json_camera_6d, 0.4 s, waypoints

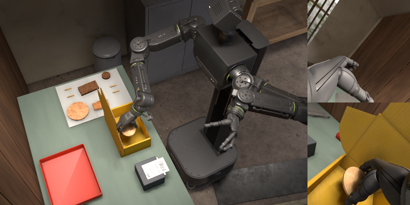R -130 136 1665, -3 62 79, -91 32 -28, 72, tips 12 -5 105, 17 79 105, 3 79 105, -10 75 102, -23 77 91. L 211 118 1147, -91 39 -17, -41 -72 56, 81, tips 13 10 103, 18 -89 104, 3 -90 105, -11 -90 102, -24 -88 86. Base. Camera 1547, 3 -58 -82
{"right": {"position": [-0.130, 0.136, 1.665], "rotation": [0.418, 0.723, -0.550, -0.908, 0.315, -0.276], "gripper": 0.072, "thumb": [0.012, -0.005, 0.105], "index": [0.017, 0.079, 0.105], "middle": [0.003, 0.079, 0.105], "ring": [-0.010, 0.075, 0.102], "little": [-0.023, 0.077, 0.091]}, "left": {"position": [0.211, 0.118, 1.147], "rotation": [-0.094, -0.576, -0.812, -0.411, -0.721, 0.558], "gripper": 0.081, "thumb": [0.013, 0.010, 0.103], "index": [0.018, -0.089, 0.104], "middle": [0.003, -0.090, 0.105], "ring": [-0.011, -0.090, 0.102], "little": [-0.024, -0.088, 0.086]}, "base": [0.000, 0.000, 0.000]}

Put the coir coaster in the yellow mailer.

{"right": {"position": [-0.130, 0.193, 1.734], "rotation": [0.413, 0.730, -0.545, -0.910, 0.308, -0.276], "gripper": 0.057, "thumb": [0.012, 0.004, 0.106], "index": [0.018, 0.074, 0.107], "middle": [0.003, 0.076, 0.105], "ring": [-0.010, 0.073, 0.102], "little": [-0.023, 0.077, 0.091]}, "left": {"position": [0.211, 0.117, 1.147], "rotation": [-0.094, -0.577, -0.811, -0.410, -0.720, 0.560], "gripper": 0.081, "thumb": [0.013, 0.010, 0.103], "index": [0.018, -0.089, 0.104], "middle": [0.003, -0.090, 0.105], "ring": [-0.011, -0.090, 0.102], "little": [-0.024, -0.088, 0.086]}, "base": [0.000, 0.000, 0.000]}
